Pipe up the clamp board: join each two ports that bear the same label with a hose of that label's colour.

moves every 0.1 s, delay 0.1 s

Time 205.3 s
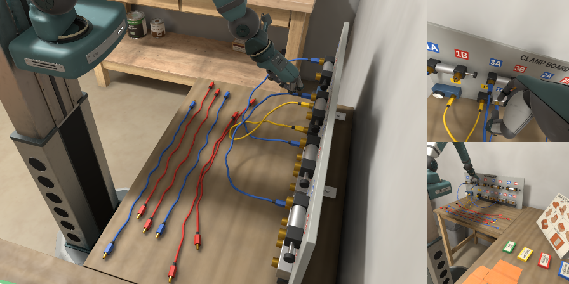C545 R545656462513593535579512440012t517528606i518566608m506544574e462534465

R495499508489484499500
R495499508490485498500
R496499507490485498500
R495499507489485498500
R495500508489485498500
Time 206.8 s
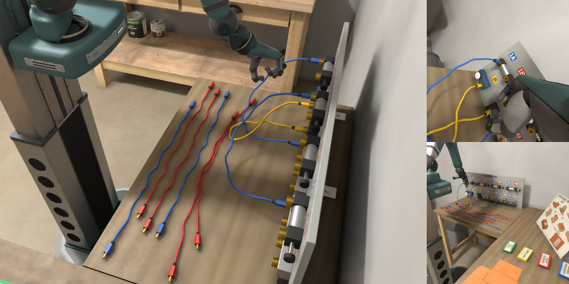C545 R537663479516597484596488525012t517528606i518566608m506544574e464535475

R494520527491485497500
R494521527491484496500
R494521528491484496500
R494520528491484496500
R494520528491484496500
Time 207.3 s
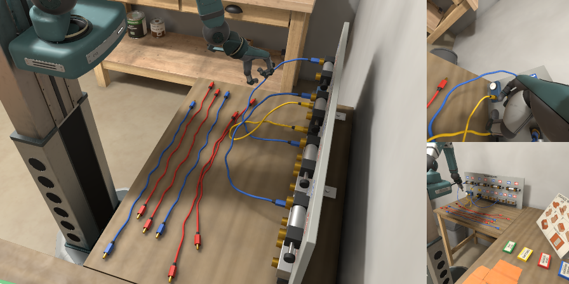C545 R535674493529592473584489553012t517528606i518566608m506544574e470544484

R493521527491485495500
R493521527491484495500
R493521528490484495500
R493521528491485495500
R493522527491485494500
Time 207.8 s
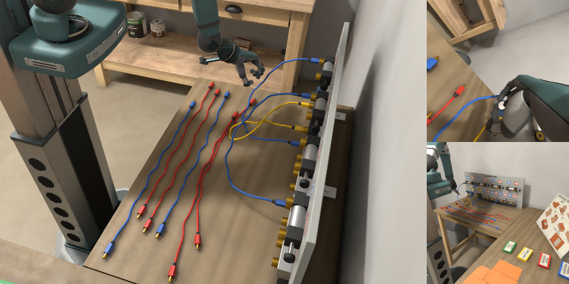C545 R532685507545583468564495577012t517528606i518566608m506544574e474554494

R494524526491486494500
R494526524492487495500
R496527515495492497500
R497525506
R499516502500499499500
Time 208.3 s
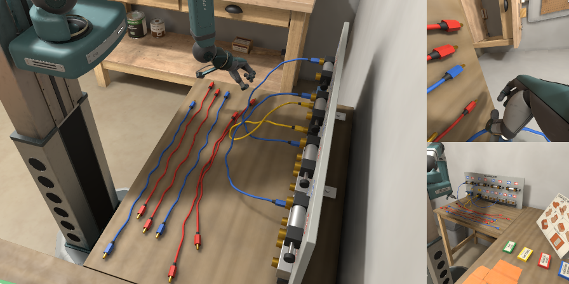C545 R530698519560574468544503590012t517528606i518566608m506544574e476568503

hold
hold
hold
hold
R506508495500502501500
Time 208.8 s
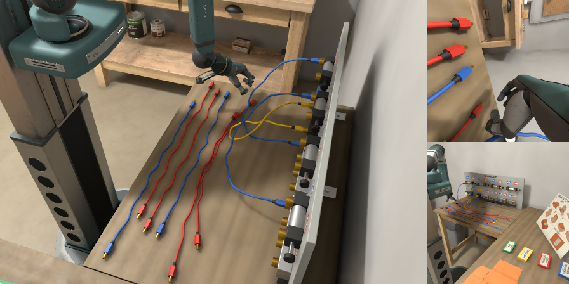C545 R530702519561573469543502590012t517528606i518566608m506544574e477573504

R512516490500503500500
R515519488500503500500
R515517488500504500500
R512514489
R508513492500502500500
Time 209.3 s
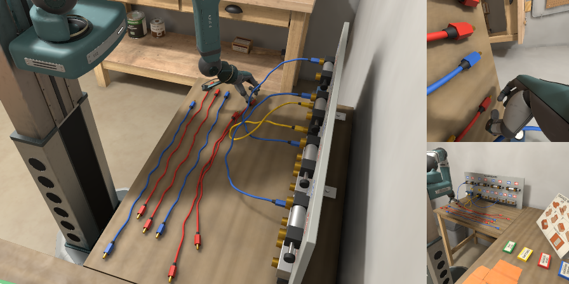C545 R536709514559574466548502588012t517528606i518566608m506544574e480580501

R501511497
R494508501
R487505504500498500500
R485502505
R485500505500498500500
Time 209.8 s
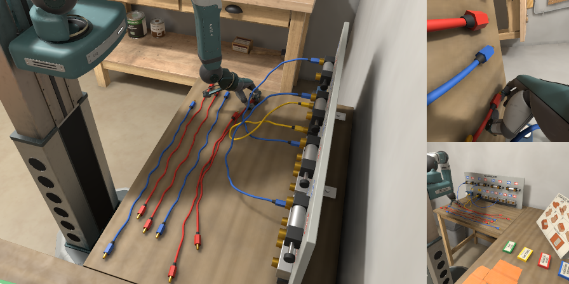C545 R535714513558574466548503588012t517528606i518566608m506544574e481585501

R485499505500498500500
R484499506500498500500i499500500
R484499506500498500500
R487496506500498500500
R490491505
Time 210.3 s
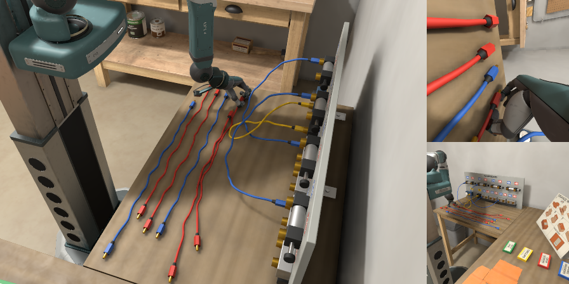C545 R527714516560574468545502589012t517528606i517566608m506544574e479584504

R494486504503501501500
R496484502507505503500
R496488501510509505500
R496492500512511506500
R496494500513512507500
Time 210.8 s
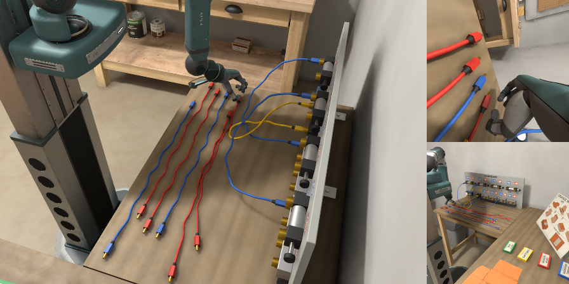C545 R523708518555579472550496587012t517528606i517566608m506544574e478577505

R496494500513512507500
R494494499513512507500
R494494499513512506500
R495495499513512506500
R495495499513512506500
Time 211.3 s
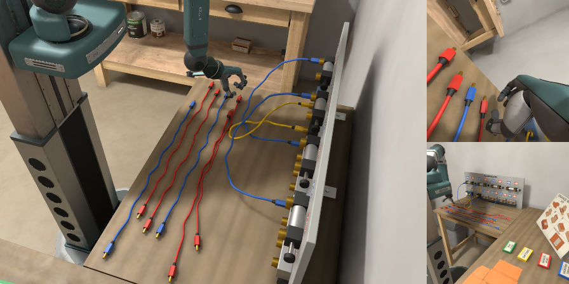C545 R520705519539590482569484571012t517528606i517566608m506544574e477573504

R495495499513512506500
R495495499513512506500
R495495498512513507500
R496496498512513506500
R497498497512513506500
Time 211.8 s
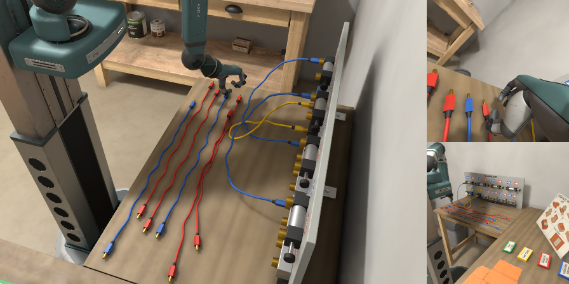C545 R516703519525597497585479548012t517528606i517566608m506544574e477569502

R498501496512513506500
R498501496512513505500
R498502496512513505500
R498502495512513505500
R498501495512513505500
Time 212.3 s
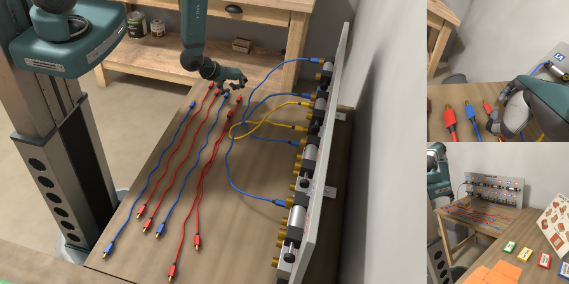C545 R514703518517598515596481521012t517528606i517566608m506544574e478569500

R498501495512513505500
R498502495512514505500
R498502495512514505500
R497502495512513505500
R497502496512513505500
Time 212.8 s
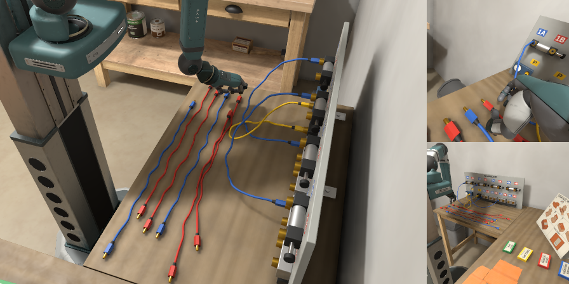C545 R513704516514593533599488492012t517528606i517566608m506544574e479571498

R498502496511512505500
R498502496509510504500
R498501497507507503500
R499501498504504501500
R500500499
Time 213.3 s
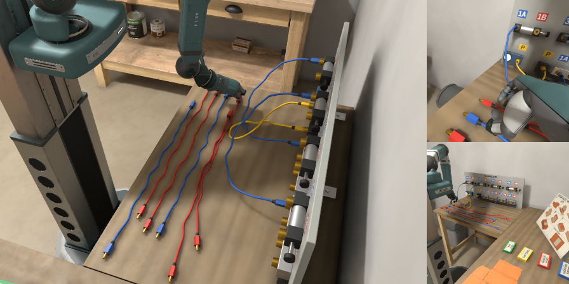C545 R512704515515587547596500471012t517528606i517566608m506544574e480572497

hold
hold
R500500500
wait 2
R508507501
R515515502
R516520502
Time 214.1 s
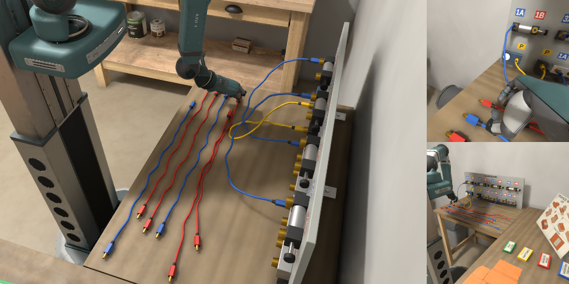C545 R513705515516586548595500470012t517528606i517566608m506544574e480574496

R515520501500501500500
R509518500
R503515500500500500500
R500509499
R500503499
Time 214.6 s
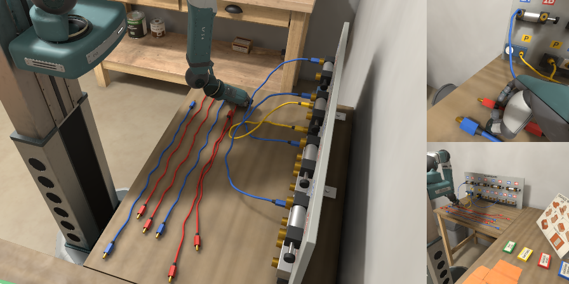C545 R519715516515587548595500469012t517528606i517566608m506544574e482584496

hold
hold
Rt500505500i501495500
hold
hold
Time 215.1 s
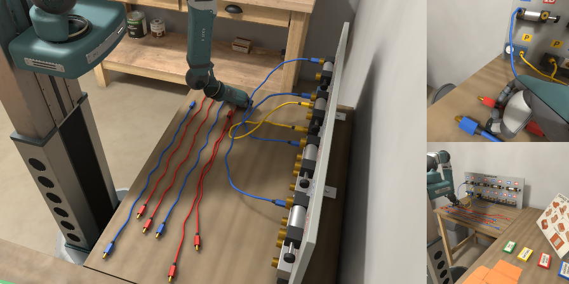C545 R519716516516587548595500469009t518530606i518564608m506544574e482584496

Ri500495500
Ri500495500
Rt499498500
Rt499496500i500495500
Ri501495500
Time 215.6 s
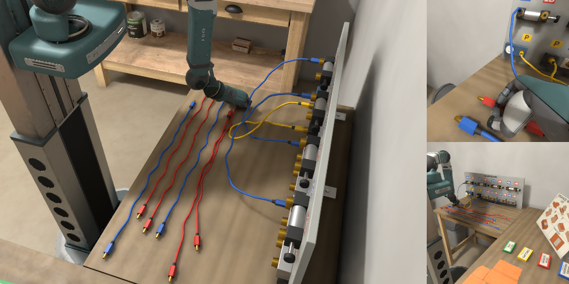C545 R520716516516587548595500469003t518532606i518558608m506543574e482584496

R499501500
Ri501495500
Rt500503499i500497498
Rt501514495i502488492m500500498
Rt503523489i504482485m500500497
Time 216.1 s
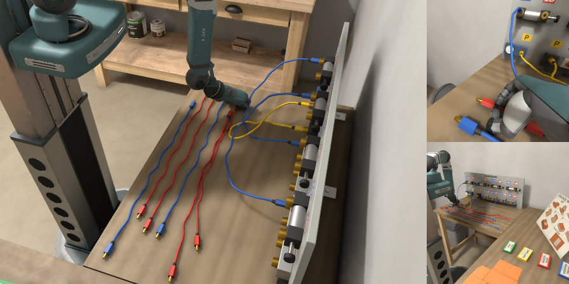C545 R519716516516587548595500469003t518530606i519553607m506543574e482584496

Rt503524486i505480484m500500497
Rt502521489i504481487m500500497
Rt502517491i504484489m500500497
Rt501513493i503486492m500500497
Rt501513493m500500497
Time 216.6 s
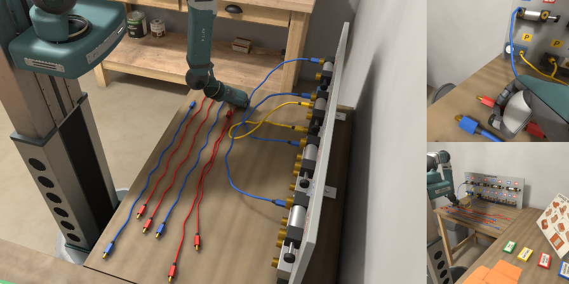C545 R519716516515587548595500469000t518535606i519552607m506544569e482584496

Rt501512494i503487493m500500497
R499495499t502516491i504484489m500500497
R498484496500501500500t502518489i504481487m500500497
R497471494501502501500i504482487m500500497
R493460495503505504500t501514492i503485490m500500497
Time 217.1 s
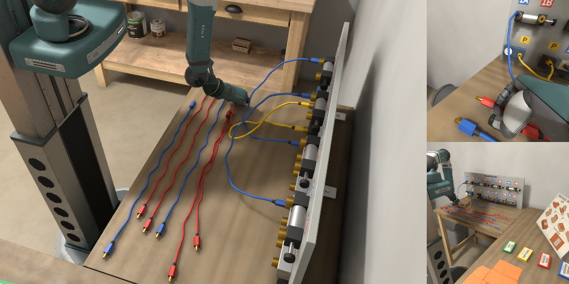C545 R519712515516587548595500468000t518535606i519552608m506544565e482581496

R489455497505507508500t501513493i503486491m500501498
R486454499507510511500
R486456497508512511500t502515491i504484489
R488459490507514511500t502518489i504482487
R493465479506515510500t503520487i505480485
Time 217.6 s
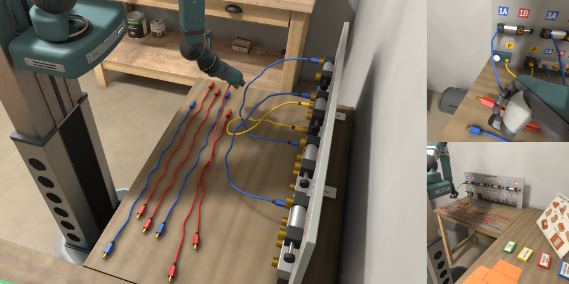C545 R512688512511583555587519454000t518535606i519552608m506545562e475556493

R498472467505516508500t503522485i505479483
R502478457504517506500t504524484i506477481
R506484451503518505500
R508487448503518504500
R509488446502518503500t503524483
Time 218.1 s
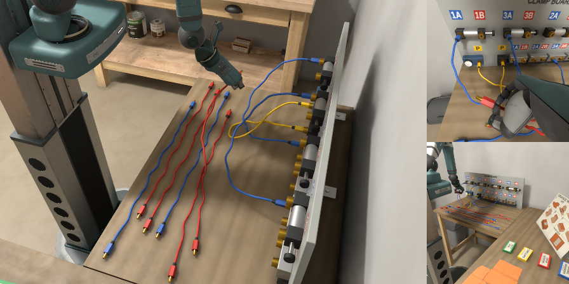C545 R513675492519580557565534432000t518535606i519551608m506545562e467539481

R509490445502518503500
R509493445503518503500
R511497446503518504500
R512502446504518504500
R513506447504518504500
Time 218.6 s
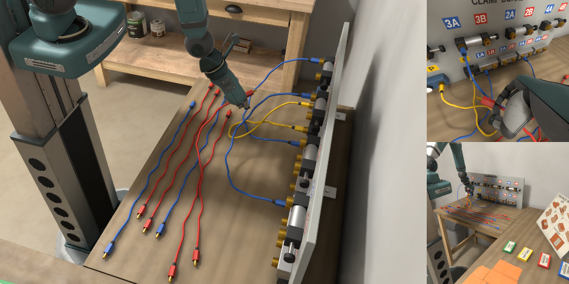C545 R519671464533578553537542417000t518535606i519552608m506545562e463535465

R514510448505518504500
R515514449505518504500
R516518450505518504500
R516521451505518504500
R517522451505517504500
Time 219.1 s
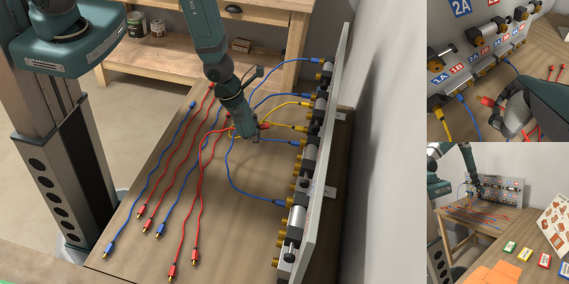C545 R528679438544576548504552415000t518535606i519552608m506545562e466543451

R513523453506517504500
R506525458506517504500
R497529466506517504500
R489534476506516504500
R493531484504511503500
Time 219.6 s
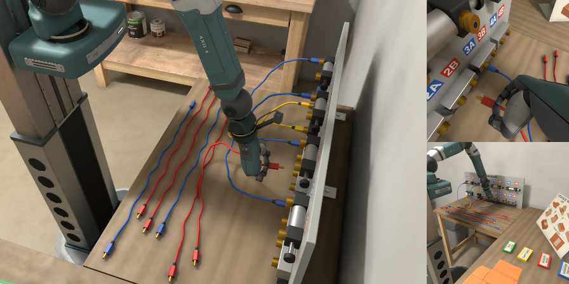C545 R532693417552575541473560425000t518535606i519552608m506545562e471559439

R508522489
R514512493
R508504496500500500500t503522485i505478483
Rt504524483i506477480
Rt503523485i505478482
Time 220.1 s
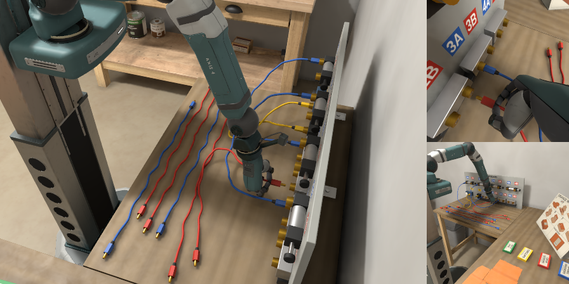C545 R534701412553575539467561428000t518535606i519552608m506545562e473569436

Rt503520488i505481486m500501499
R501500500t502516491i504484489m500501498
Rt502512494i503487492m500501499
Rt501512493
Ri503487491m500500501
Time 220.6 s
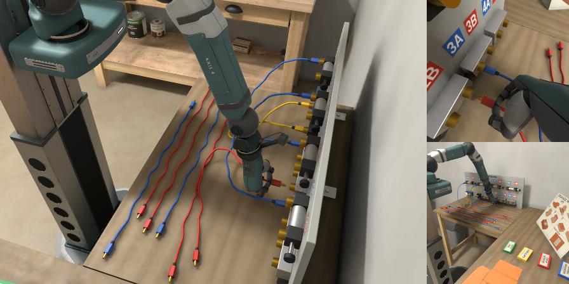C545 R534701412553575539467561428000t518534607i519552608m506546561e473569436

hold
R502498499
R504497497
R504498497
R503499499
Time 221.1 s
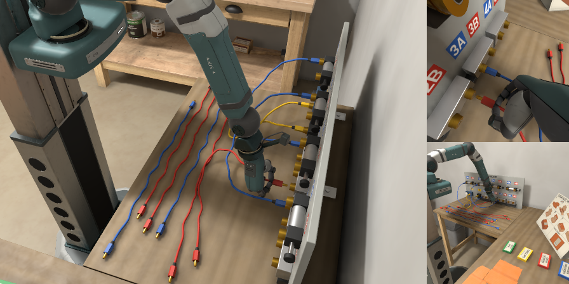C545 R535700412553575539467561428000t517534607i519552608m506546562e473569435

R504500499
R504500499
R505500499
R505500498
hold
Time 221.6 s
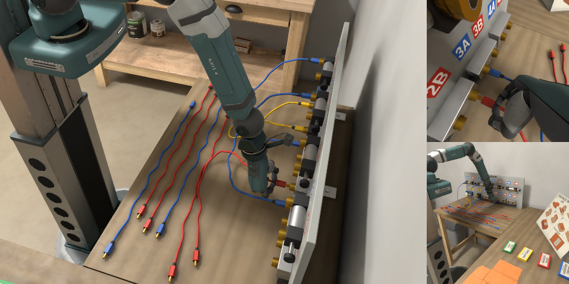C545 R538700411553575539467561428000t517534607i519552608m506546562e473570436

Rt502515491i503485489m500499501
Rt502518489i504483487
Rt503520488i505481485
Rt503522486i505479483
Rt504524484i506477481
R503499499500501500500t504525483i506477480
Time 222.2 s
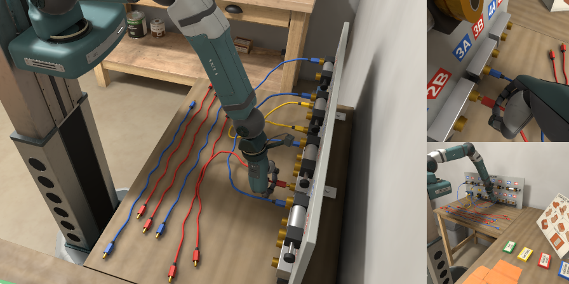C545 R538700411553575539467561428000t517535606i519552608m506545562e473571435

R506499498502505500500
R509499497503509500500
R512499496503511499500
R513498496503511499500
R514496495
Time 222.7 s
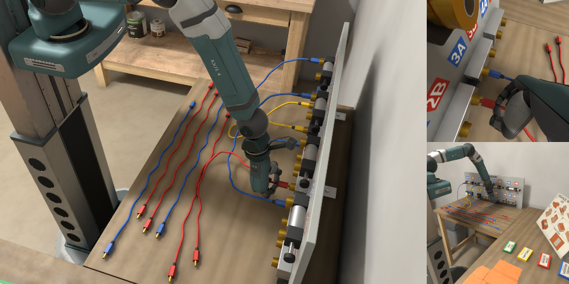C545 R539701410558573535457564436000t516536606i519552608m506545562e474572436

R515495494500502499500
hold
hold
R511496496
hold
hold
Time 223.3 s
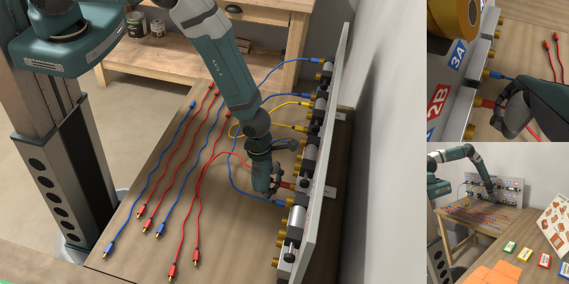C545 R541700410560573533455565439000t515536606i519552608m506545563e474573436

R508497497
R505498498
R501499499
R498500499
R498500500
hold
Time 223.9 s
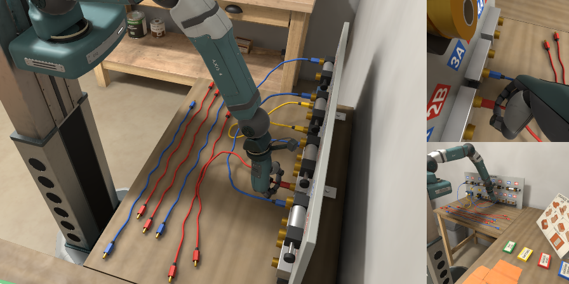C545 R540700410560573533456565438000t516536606i519552608m506545563e474572436

Rt505521487i505479484
Rt505520488i505480485
Rt505522485i505478482
Rt505524483i506476480
Rt505524484i506477481
R498500500t504518489i504484487m500500502
R497500501t502505497i500501496m500499507
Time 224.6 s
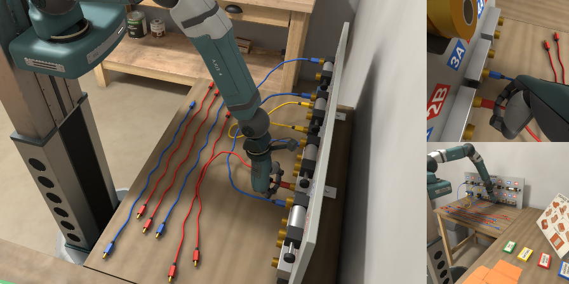C545 R540700410560573533456565438000t516535606i519552608m506545563e474572436

Rt502494500i499513499
R497499500t502492500i498515499m500499509
R494491495500501500500t501491501i498513501
R494481493t500495501i499506501
R499471504499495500500t500499500
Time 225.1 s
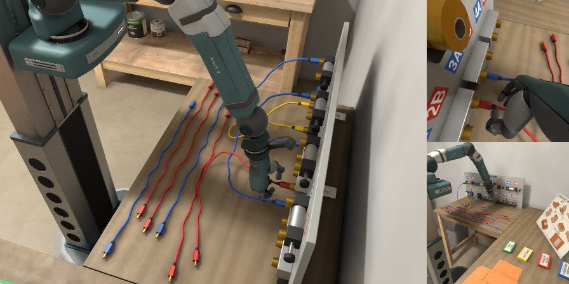C545 R539698409560573533455565438013t518527607i517566607m506543573e473570436

R505465517497489499500t500501500
R507465524496484499500
R506468522495482499500i500499500
R496474508494482499500
R484480493493483499500
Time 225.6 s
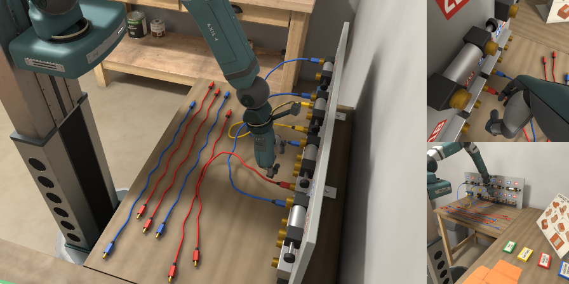C545 R540681418553574541473561425013t518527607i517567608m506543574e470556441

R473485479491484499500i500499500
R467488470490485499500
R465490466489485500500
R464491466489485500500
R464491466488486501500
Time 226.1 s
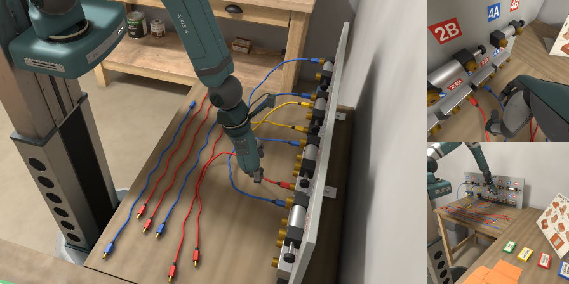C545 R524674404541581541498546411012t518528607i517566608m506543574e461546436

R464490465488486502500
R464490466488487503500
R465491467488487504500
R468493470488486504500
R472496473488486504500
